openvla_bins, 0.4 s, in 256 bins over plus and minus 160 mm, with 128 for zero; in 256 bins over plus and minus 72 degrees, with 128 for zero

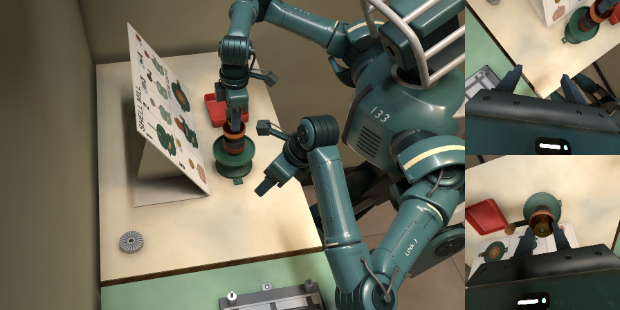R 4 -87 1313, -1 68 73, 17 72 -67, 37. L 86 49 1135, -33 43 84, 61 -58 54, 78. Base. Camera 1894, 0 -68 -73

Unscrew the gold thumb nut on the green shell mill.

128 128 128 127 182 185 86 128 128 128 128 128 128 181 128 128 128
